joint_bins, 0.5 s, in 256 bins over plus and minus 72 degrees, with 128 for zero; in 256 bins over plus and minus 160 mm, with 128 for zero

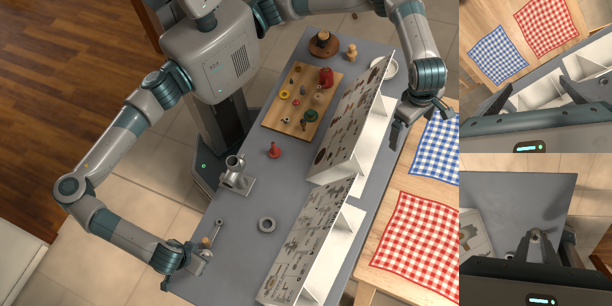R joints 114 73 -118 97 -66 84 -86, 517 -472 873, -11 29 -95, -96 -28 3, 27. L joints 117 23 -104 63 113 -98 39, 718 193 1085, 0 0 -100, 0 -100 0, 128. Torso joints 593. Base. Camera 1057 -450 2275, -47 17 -86, 62 76 -19

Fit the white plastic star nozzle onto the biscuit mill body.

117 128 134 112 161 139 109 3 128 128 128 128 128 128 128 255 128 128 128 128
